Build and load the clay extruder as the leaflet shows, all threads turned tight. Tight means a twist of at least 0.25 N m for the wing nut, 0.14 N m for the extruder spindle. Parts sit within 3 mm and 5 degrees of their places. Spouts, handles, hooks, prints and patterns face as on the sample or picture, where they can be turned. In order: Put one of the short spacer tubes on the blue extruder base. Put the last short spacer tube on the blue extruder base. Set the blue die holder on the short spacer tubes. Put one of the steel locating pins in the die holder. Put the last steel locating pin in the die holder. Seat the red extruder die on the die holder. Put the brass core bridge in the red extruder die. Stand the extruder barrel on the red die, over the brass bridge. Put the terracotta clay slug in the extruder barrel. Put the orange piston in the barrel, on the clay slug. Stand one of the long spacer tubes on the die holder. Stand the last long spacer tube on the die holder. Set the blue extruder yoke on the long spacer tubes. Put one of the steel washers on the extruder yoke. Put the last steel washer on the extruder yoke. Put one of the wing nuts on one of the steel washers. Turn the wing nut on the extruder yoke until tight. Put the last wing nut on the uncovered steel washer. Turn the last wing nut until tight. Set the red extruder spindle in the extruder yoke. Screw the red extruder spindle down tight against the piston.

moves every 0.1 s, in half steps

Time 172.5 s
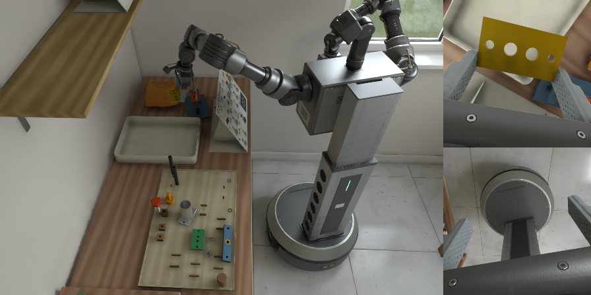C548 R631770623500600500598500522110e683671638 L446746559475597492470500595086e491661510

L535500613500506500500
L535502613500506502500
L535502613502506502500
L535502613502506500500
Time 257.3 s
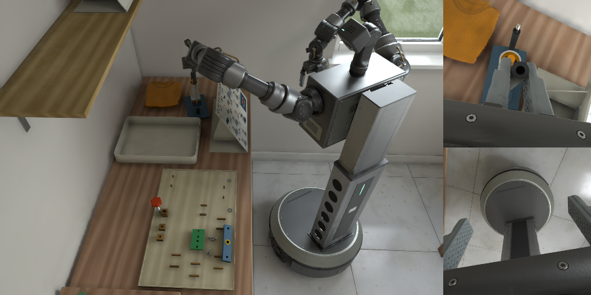C548 R610770610500600500589500546110e656671638 L459739603486571569598500519016e489668499

L502500501500500500497
L500500500500500500497
L500504500500500500497
L500508500500500500497
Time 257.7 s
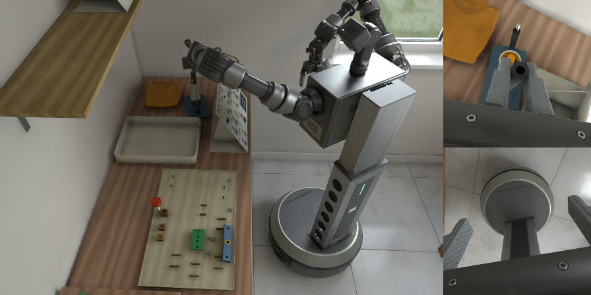C548 R610770610500600500589500546110e656671638 L459739603486571569598500519016e489668499

L500510500500500500497
L500510500500500500497
L503506499500500500497
hold
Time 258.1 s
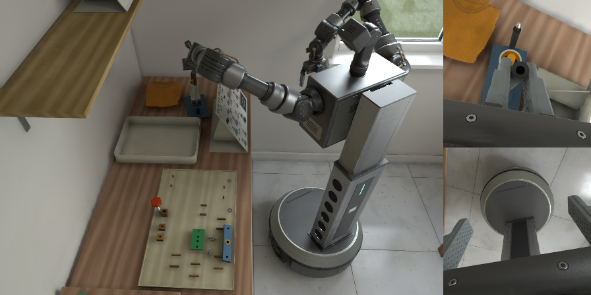C548 R610770610500600500589500546110e656671638 L459741603486571570598500519016e489668499

L501504498
hold
L500500500500500500497
L500506500500500500497
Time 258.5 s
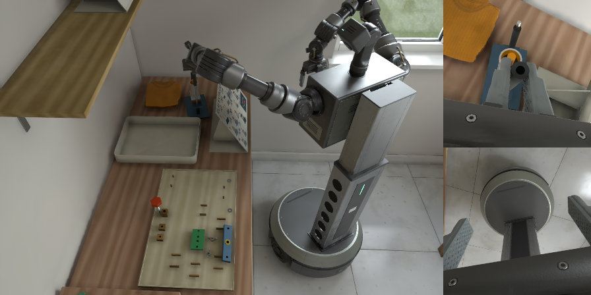C548 R610770610500600500589500546110e656671638 L459741603487571569598500519016e488669499

L500520500500500500497
L500542500500500500497
L500562500500500500497
L500574500500500500497
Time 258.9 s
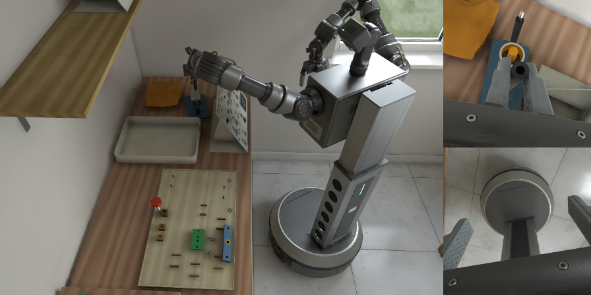C548 R610770610500600500589500546110e656671638 L459750603487571569598500519016e486672500

L500578500
L502578501
L502576501500500500497
L503570499
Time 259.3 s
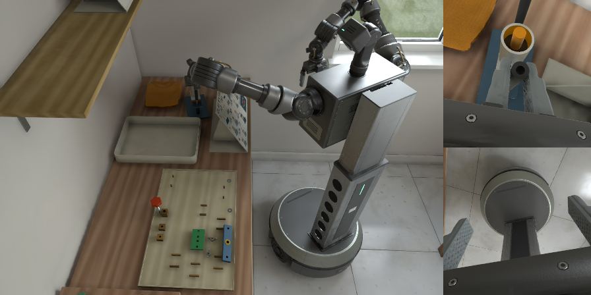C548 R610770610500600500589500546110e656671638 L459766603487571569598500519016e482680504

L500554500500500500497
L500536500500500500497
L500522500500500500497
L503510499500500500497
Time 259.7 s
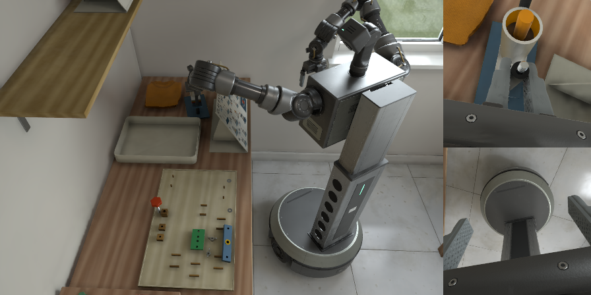C548 R610770610500600500589500546110e656671638 L459773603487571569598500519016e480685507

L503506499500500500497
L500502500500500500497
L500500500500500500497
hold
L502500501500500500510
L500500500500500500509
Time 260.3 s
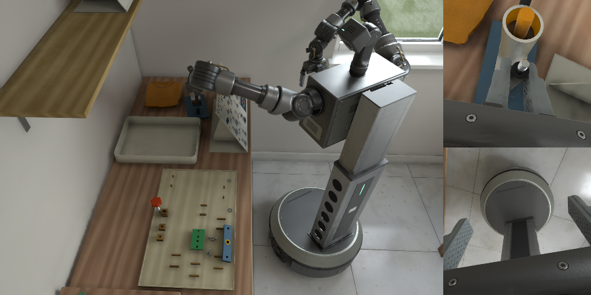C548 R610770610500600500589500546110e656671638 L459774603486571569598500519016e480685507

hold
hold
hold
hold
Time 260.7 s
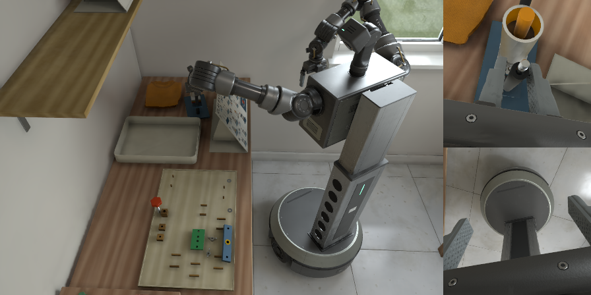C548 R610770610500600500589500546110e656671638 L459774603487571569598500519025e480685507

hold
hold
hold
L502484501500500500515
L503464499
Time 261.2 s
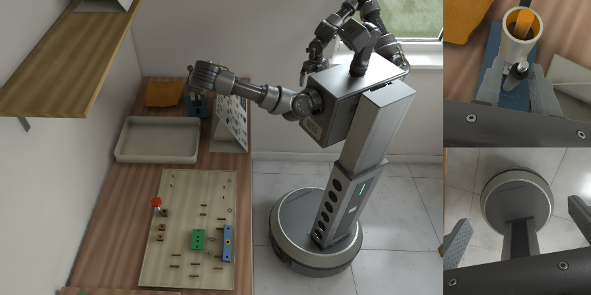C548 R610770610500600500589500546110e656671638 L459772604487571569598500519036e480685507

L501434498
L500412494
L497408475498492493500
L493418448496484488500
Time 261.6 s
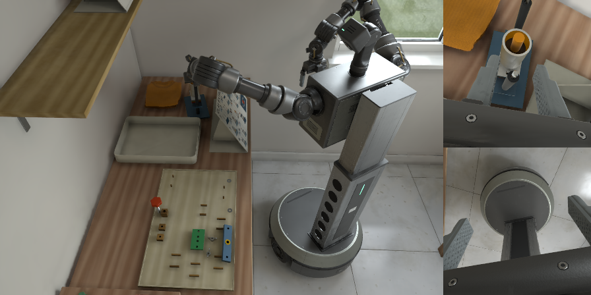C548 R610770610500600500589500546110e656671638 L459756600486572568597497522040e484677501

L488442422495474481500
L487464407492468477500
L490484399492466477500
L492494396492466477500
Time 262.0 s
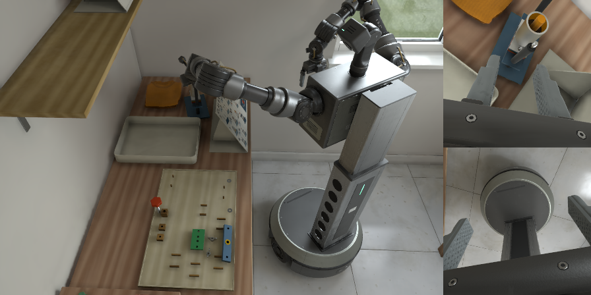C548 R610770610500600500589500546110e656671638 L457749582483577562589485543040e488673485

L494504395492464477500e521498426
L498508396491464479500e524496434
L501514395488462480500
L503516396490462481500
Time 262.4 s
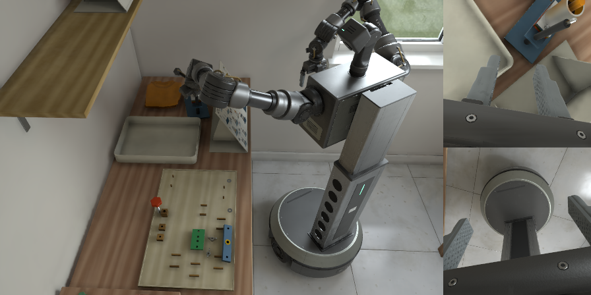C548 R610770610500600500589500546110e656671638 L456750561480583553573477564040e492673470

L503518396490462483500
L504520396490462483500
L507522395489460485500
L508524398490460487500
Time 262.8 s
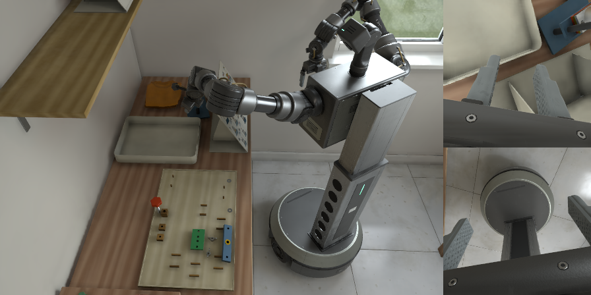C548 R610770610500600500589500546110e656671638 L457754541477588542551474582040e498673459

L510524399489460489500
L512524399489460489500e537480467
L513524402491460490500e537478472
L513526402491460490500
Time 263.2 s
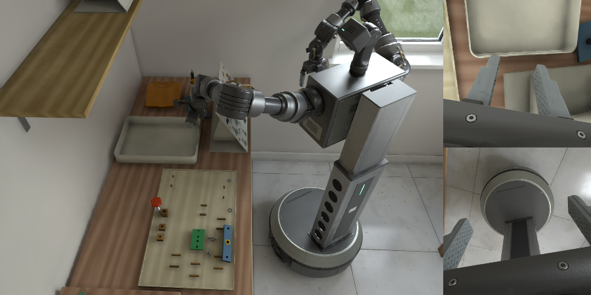C548 R610770610500600500589500546110e656671638 L460759521473592530524476594040e505669451

L515526403490460492500
L517526403490460494500
L519526404491460496500
L521528403493460497500
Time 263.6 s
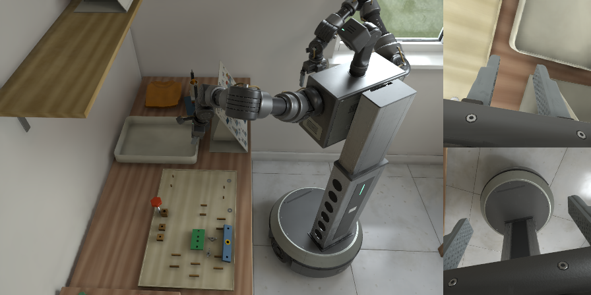C548 R610770610500600500589500546110e656671638 L463764501471594516496482598040e512667446

L520528405493460497500
L522528406492460499500
L522528406492458499500
L524530406491458501500
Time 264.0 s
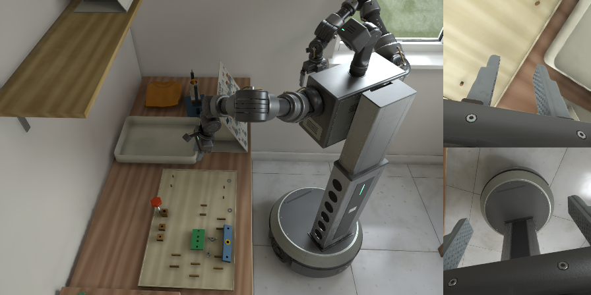C548 R610770610500600500589500546110e656671638 L468770482469595503468486594040e518666441

L526530407492458503500
L528530408492460503500
L529530406494460504500
L529530406493460506500
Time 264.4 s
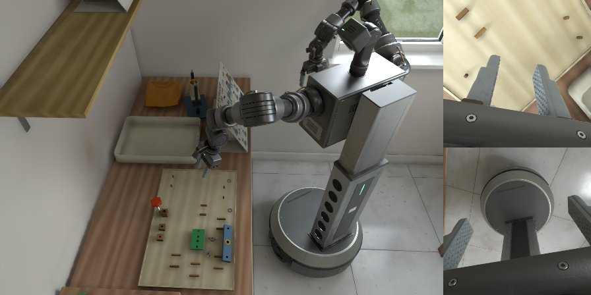C548 R610770610500600500589500546110e656671638 L473776463467594490443489582040e522667437

L530532407494458509500
L534532408494458509500
L533532410496460509500
L535532411496460511500
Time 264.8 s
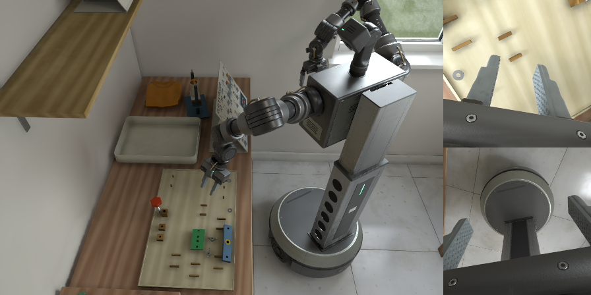C548 R610770610500600500589500546110e656671638 L479783445466591477424487563040e527669432

L536534409496460511500
L538536410497460512500
L537536411497462514500
L541536413496460516500
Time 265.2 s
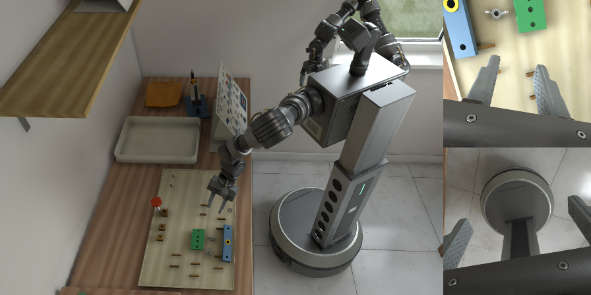C548 R610770610500600500589500546110e656671638 L487790427465588466411480541040e532675426

L542536416498462516500e526528474
L542540416500462517500e510518487
L543542418500462517500e487512499
L541542424500464517500e486520497
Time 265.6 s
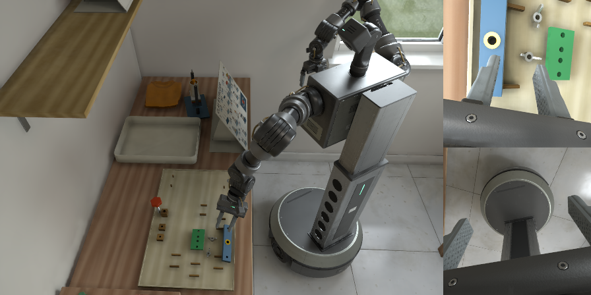C548 R610770610500600500589500546110e656671638 L495799411466583456406470516040e534679423

L534538442499472514500
L523532464500480511500
L511518483
L505508493
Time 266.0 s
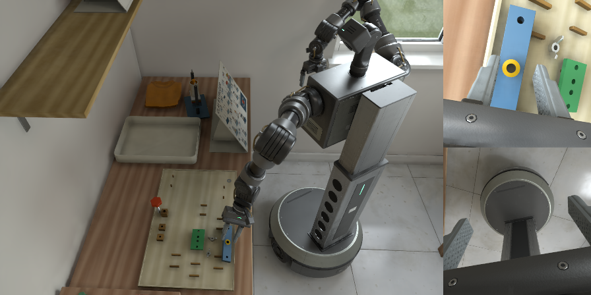C548 R610770610500600500589500546110e656671638 L499804404466581452407464505040e535685420

hold
hold
hold
L501508498500500500497
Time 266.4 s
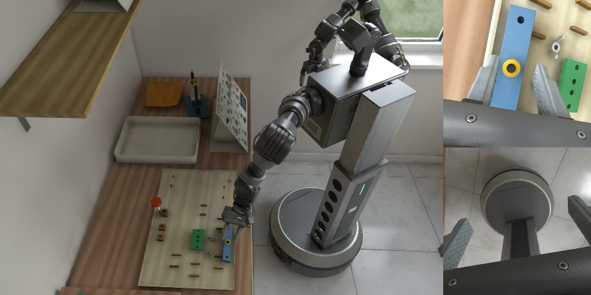C548 R610770610500600500589500546110e656671638 L499804404466581452407464505040e535685420

L500516496498500499500
L497520497
L496518499499500502500
L494514500500500506500
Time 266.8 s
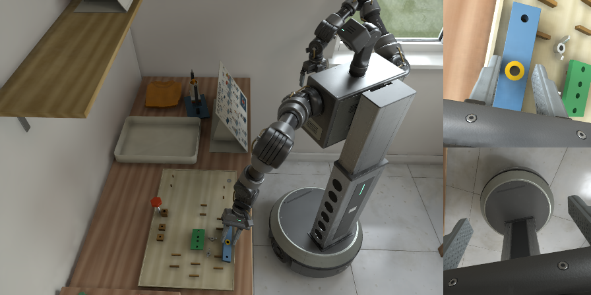C548 R610770610500600500589500546110e656671638 L499808403465580452407463505037e534688419

L494510500501500509500
L494508500501500509500
L496506500
L497504501
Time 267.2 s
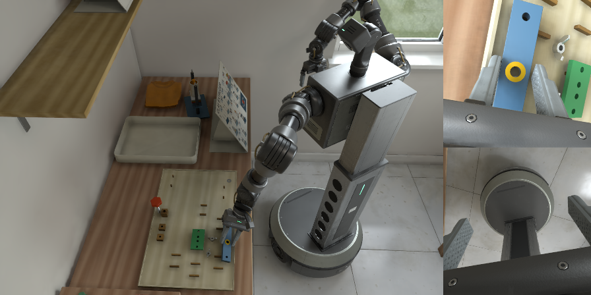C548 R610770610500600500589500546110e656671638 L498809403462579452409459505037e536692417

hold
hold
hold
L500502500500500500493
hold
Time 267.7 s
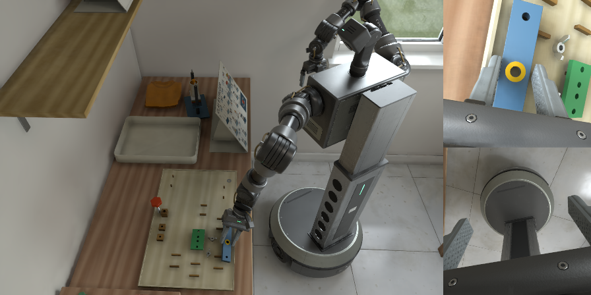C548 R610770610500600500589500546110e656671638 L498810403462579452409459505033e536692417

hold
L497500501500500500493
hold
hold
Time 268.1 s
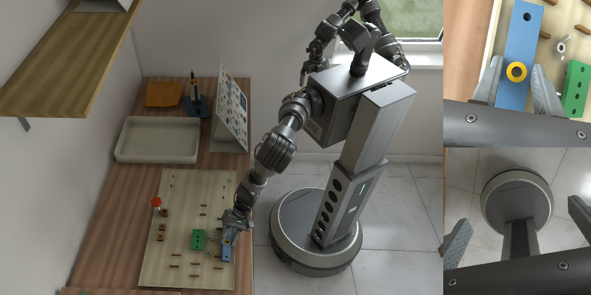C548 R610770610500600500589500546110e656671638 L498810403462579452409459505033e536692417

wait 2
L497486503
L493470508500502500500
L483450526500508496500
L475440548497516490500
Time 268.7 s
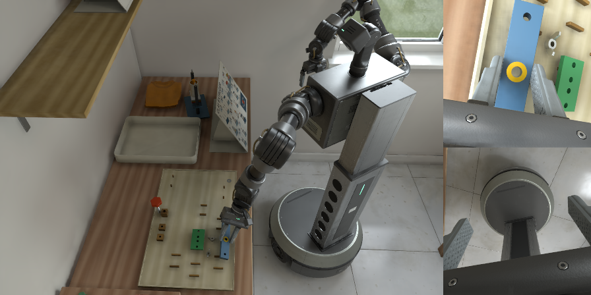C548 R610770610500600500589500546110e656671638 L496805405462579453409460507033e535687419

L464438570498526484500
L459446581497532481500
L455452586497536480500
L457456586497536480500e462456554
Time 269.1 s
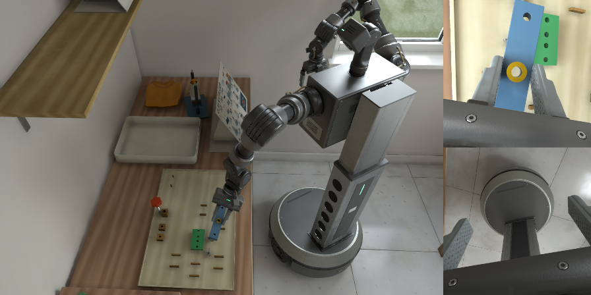C548 R610770610500600500589500546110e656671638 L488794420463583459408472526033e525674431

L457458588499538480500
L460460592498538482500
L459462593498538484500
L460464596500538485500
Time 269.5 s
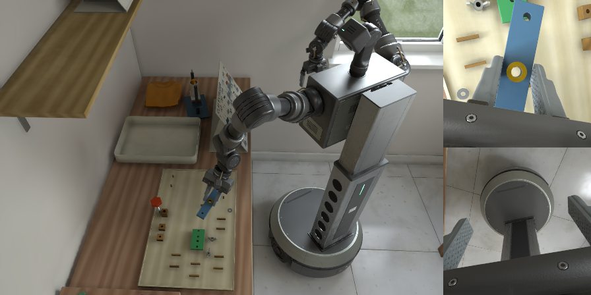C548 R610770610500600500589500546110e656671638 L480786438465588467415485550033e519666441

L460466596500538485500
L462466595501540486500
L464468596501540487500
L464468596501540487500
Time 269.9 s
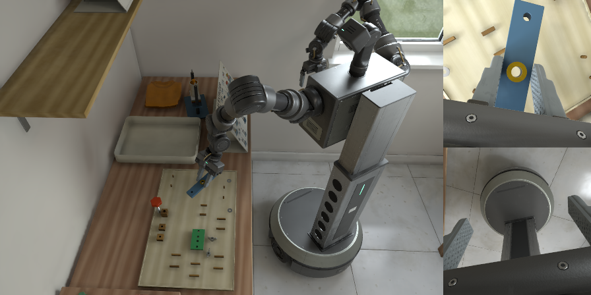C548 R610770610500600500589500546110e656671638 L472779457466591476430493571033e515661449

L466468596503540488500
L465468598503540488500
L467470599504540491500
L469470600503540493500
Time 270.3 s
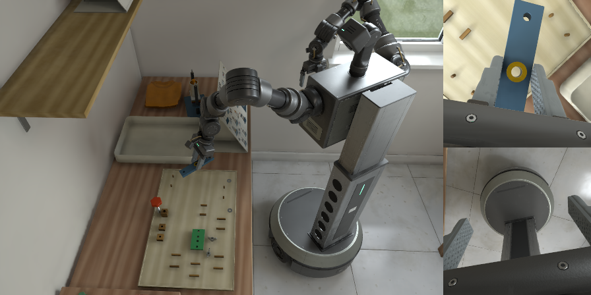C548 R610770610500600500589500546110e656671638 L465773477469594486452497588033e511659456

L471470600503542493500
L472472599503542493500
L473472601505542493500
L474472599504540495500
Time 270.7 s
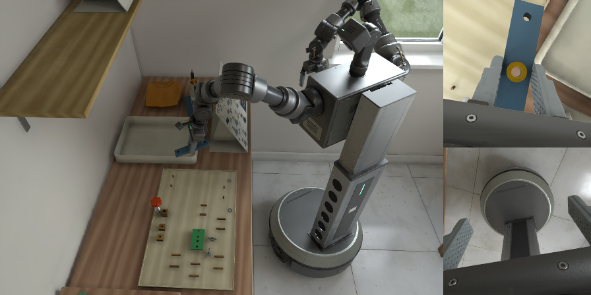C548 R610770610500600500589500546110e656671638 L460768497472596497479497598033e507659463

L476472600505540498500
L477472601505542498500
L479472601505542498500e479498543
L480474600504540500500e481498548
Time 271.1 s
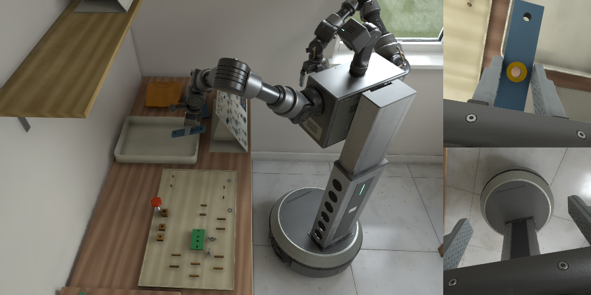C548 R610770610500600500589500546110e656671638 L455763517475597507508494600033e502659471

L481474602506540500500e481500548
L481474602508542501500e481502548
L483472603507542503500
L485474604507542503500
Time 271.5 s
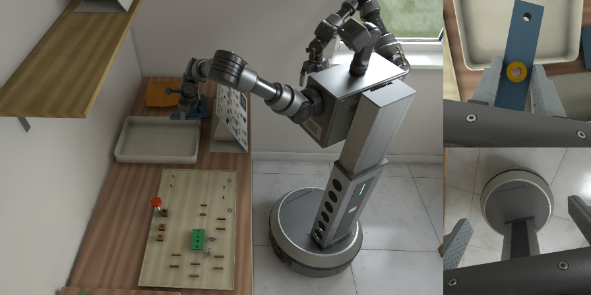C548 R610770610500600500589500546110e656671638 L451758537478596518535490593033e499659481

L486474606507540505500
L487476604507540505500
L489476605506540507500
L491476604508540507500
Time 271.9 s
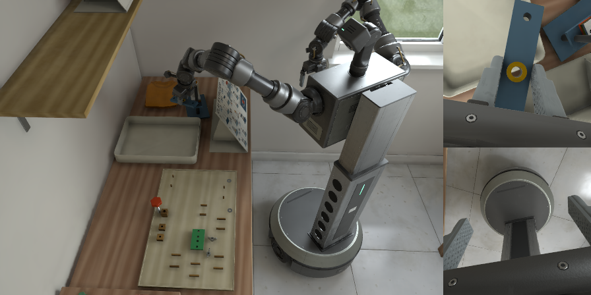C548 R610770610500600500589500546110e656671638 L448753559482594527560488579033e496659493

L494476607509542510500e485516554
L495478605509540510500e485520554
L496480604507540509500e487518559
L497480604506540511500e487520559
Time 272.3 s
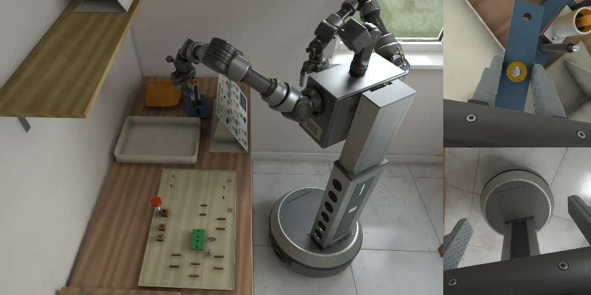C548 R610770610500600500589500546110e656671638 L447749580486592537581489558033e493662505

L502480608508540512500e488524562
L503484607510538513500e487528559
L505488607509538514500e494526564
L508494600507536514500e498524566
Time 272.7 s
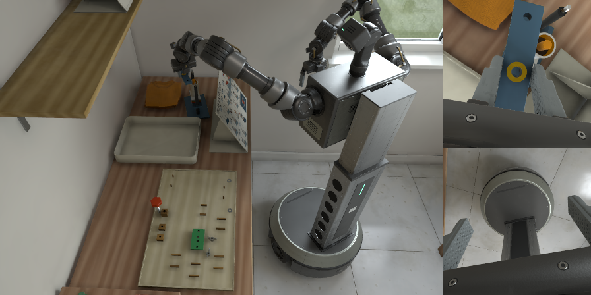C548 R610770610500600500589500546110e656671638 L447746602489589545594495534033e491667518

L510504579506528511500e497526551
L508510550505520509500e493524529
L503508520e492518510
L500500504e496506500
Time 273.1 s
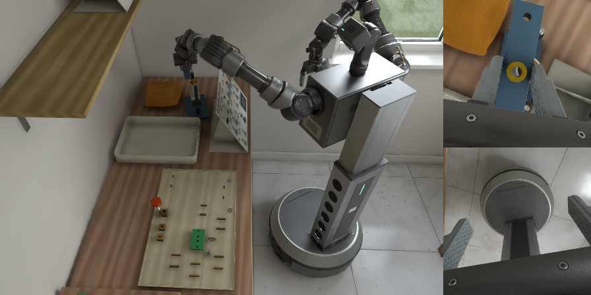C548 R610770610500600500589500546110e656671638 L448748614491587549598500519033e490672526

L501498498502500501500
hold
hold
L509508504
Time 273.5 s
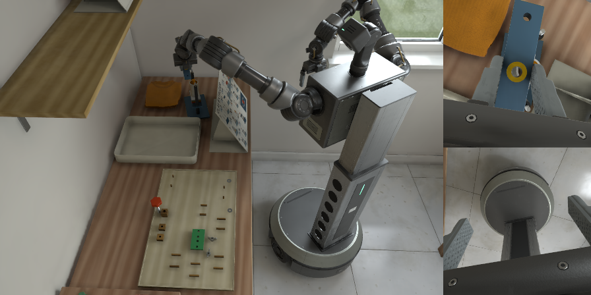C548 R610770610500600500589500546110e656671638 L448748614491586550598500518033e490672525

L519518507
L530528512
L533530513
L532528513
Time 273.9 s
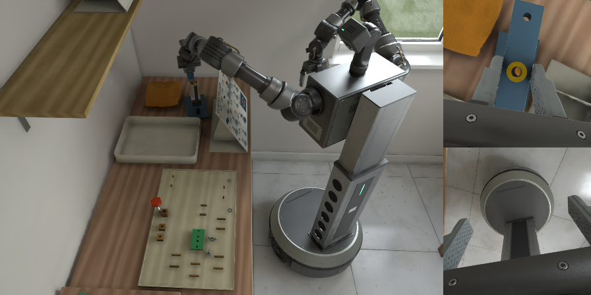C548 R610770610500600500589500546110e656671638 L453753616491586550598500519033e490673527

L526524510
L517518507
L506512500
L501508498
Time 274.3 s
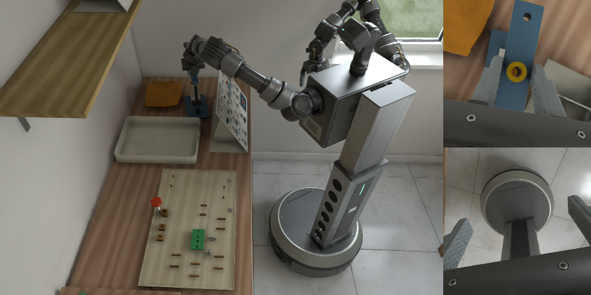C548 R610770610500600500589500546110e656671638 L457758617491586550598500518033e489674528

L501508498
L500508500
L500508500
hold
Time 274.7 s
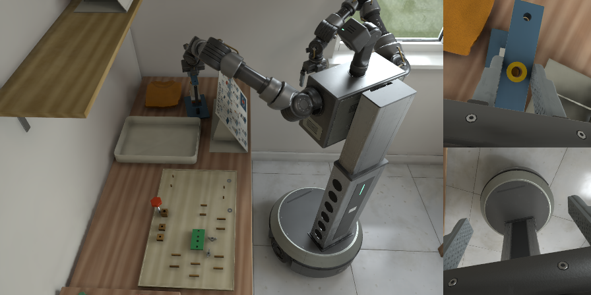C548 R610770610500600500589500546110e656671638 L456760617491586550598500519033e489675528

hold
hold
L503502499
L503506499
L500510500
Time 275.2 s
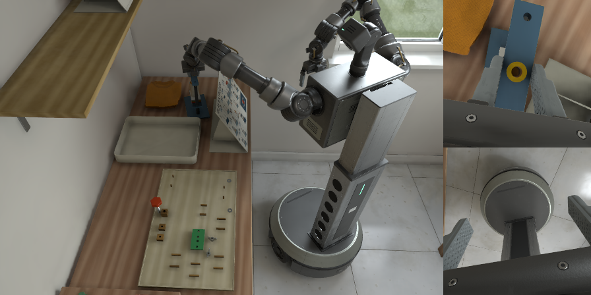C548 R610770610500600500589500546110e656671638 L457761617491586550598500519033e489676529

L500508500
L500504500
hold
hold
hold
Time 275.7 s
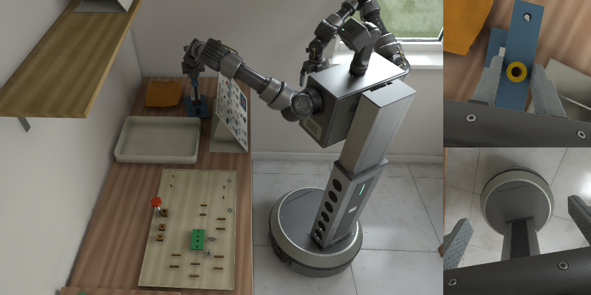C548 R610770610500600500589500546110e656671638 L456762617491586550598500519033e488677529

hold
L500502500
L502506501
L502508501
L502506501
